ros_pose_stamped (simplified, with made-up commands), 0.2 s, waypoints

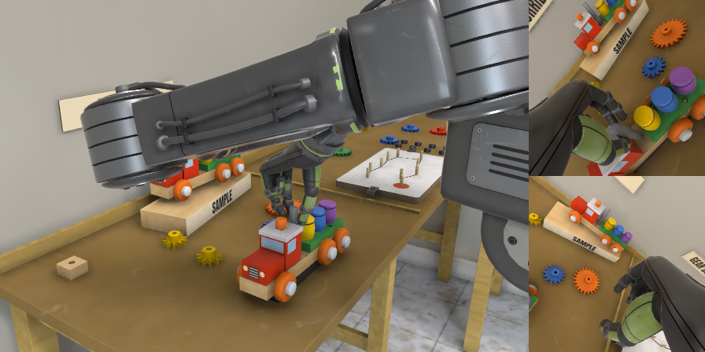R 465 -156 1052, -1 0 -100, 97 24 -1, 26, tips 15 18 124, 15 76 126, 6 43 74, -10 41 66, -21 39 60. L 386 66 917, -1 1 -100, -100 1 1, 22, tips 15 -27 124, 24 -64 125, 6 -65 125, -10 -41 58, -22 -40 52. Base. Camera -146 585 1244, 72 -61 -34, -65 -76 1
right_pose: {position: {x: 0.4651, y: -0.1559, z: 1.0520}, orientation: {x: -0.614, y: -0.789, z: 0.003, w: 0.005}}
right_gripper: {position: 0.0265}
right_thumb: {thumb_x: 0.0151, thumb_y: 0.0179, thumb_z: 0.1241}
right_index: {index_x: 0.0154, index_y: 0.0756, index_z: 0.1255}
right_middle: {middle_x: 0.0063, middle_y: 0.0432, middle_z: 0.0739}
right_ring: {ring_x: -0.0097, ring_y: 0.0407, ring_z: 0.0658}
right_little: {little_x: -0.0210, little_y: 0.0393, little_z: 0.0596}
left_pose: {position: {x: 0.3862, y: 0.0659, z: 0.9170}, orientation: {x: -0.704, y: 0.711, z: 0.007, w: 0.002}}
left_gripper: {position: 0.0220}
left_thumb: {thumb_x: 0.0148, thumb_y: -0.0273, thumb_z: 0.1242}
left_index: {index_x: 0.0244, index_y: -0.0639, index_z: 0.1253}
left_middle: {middle_x: 0.0060, middle_y: -0.0648, middle_z: 0.1252}
left_ring: {ring_x: -0.0101, ring_y: -0.0414, ring_z: 0.0577}
left_little: {little_x: -0.0219, little_y: -0.0404, little_z: 0.0521}
base: {forward: 0.0000, left: 0.0000, turn_left: 0.000}

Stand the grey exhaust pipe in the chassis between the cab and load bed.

right_pose: {position: {x: 0.4650, y: -0.1556, z: 1.0521}, orientation: {x: -0.614, y: -0.789, z: 0.004, w: 0.005}}
right_thumb: {thumb_x: 0.0152, thumb_y: 0.0180, thumb_z: 0.1241}
right_index: {index_x: 0.0153, index_y: 0.0755, index_z: 0.1255}
right_middle: {middle_x: 0.0063, middle_y: 0.0440, middle_z: 0.0731}
right_little: {little_x: -0.0207, little_y: 0.0393, little_z: 0.0598}
left_pose: {position: {x: 0.3856, y: 0.0652, z: 0.9271}, orientation: {x: -0.703, y: 0.711, z: 0.010, w: -0.003}}
left_gripper: {position: 0.0235}
left_thumb: {thumb_x: 0.0148, thumb_y: -0.0274, thumb_z: 0.1241}
left_index: {index_x: 0.0239, index_y: -0.0663, index_z: 0.1253}
left_middle: {middle_x: 0.0060, middle_y: -0.0665, middle_z: 0.1253}
left_ring: {ring_x: -0.0102, ring_y: -0.0406, ring_z: 0.0624}
left_little: {little_x: -0.0211, little_y: -0.0389, little_z: 0.0586}
base: {forward: 0.0002, left: -0.0003, turn_left: 0.000}
